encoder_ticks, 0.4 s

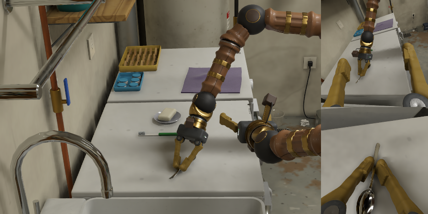R joints 103 9 31 80 69 -12 45, 588 -9 17, 36 64 -68, 87 -49 0, 4. L joints 128 63 32 124 32 -31 44, 407 128 239, 19 -97 -17, -98 -17 -10, 100. Torso joints 421. Camera 498 1319 849, 9 -90 -43, -100 -8 -6
3219,2151,2399,2955,2835,1915,2560,4,3510,2763,2409,3456,2418,1690,2545,100,421

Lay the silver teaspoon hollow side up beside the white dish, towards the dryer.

3347,2203,2367,3056,2842,1930,2615,0,3509,2762,2410,3456,2419,1691,2545,100,421
